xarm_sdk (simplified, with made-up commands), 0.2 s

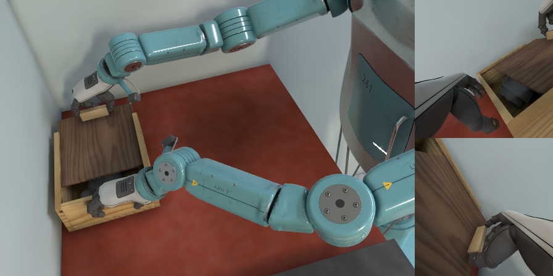R 738 -303 922, 5 -36 -93, 100 -6 8, 40, tips 17 14 124, 22 93 126, 5 44 124. L 719 -10 882, 19 -27 -94, -98 4 -21, 60, tips 15 -9 124, 21 -85 125, 4 -84 125. Base. Camera 602 519 1575, -12 -69 -72, -96 26 -9
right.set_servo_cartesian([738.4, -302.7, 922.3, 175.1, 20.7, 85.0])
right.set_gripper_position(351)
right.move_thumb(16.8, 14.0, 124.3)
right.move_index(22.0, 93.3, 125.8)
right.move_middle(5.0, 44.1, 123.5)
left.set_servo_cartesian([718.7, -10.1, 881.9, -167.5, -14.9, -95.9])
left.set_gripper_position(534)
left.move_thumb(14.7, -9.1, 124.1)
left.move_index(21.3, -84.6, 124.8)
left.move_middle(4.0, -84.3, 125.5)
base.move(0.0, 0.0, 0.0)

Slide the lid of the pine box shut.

right.set_servo_cartesian([739.1, -270.8, 923.3, 174.6, 20.7, 85.3])
right.set_gripper_position(221)
right.move_thumb(15.2, 33.1, 121.3)
right.move_index(20.4, 78.0, 126.1)
right.move_middle(5.0, 40.6, 121.4)
left.set_servo_cartesian([718.3, -10.4, 882.1, -167.5, -14.9, -96.1])
left.set_gripper_position(533)
left.move_thumb(14.8, -9.2, 124.2)
left.move_index(22.2, -84.2, 124.7)
left.move_middle(4.1, -84.8, 125.5)
